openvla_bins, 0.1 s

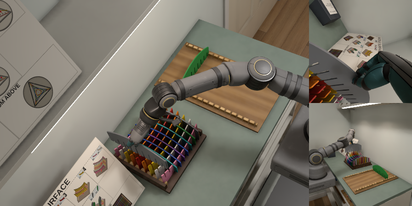R -60 133 1392, -17 43 89, -64 64 -43, 0, tips 12 31 104, 17 42 105, 3 46 105. Base. Camera 1453, -14 -55 -83

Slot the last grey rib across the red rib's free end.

129 131 132 128 128 129 2 128 128 128 128 128 128 128 128 128 128 128 128
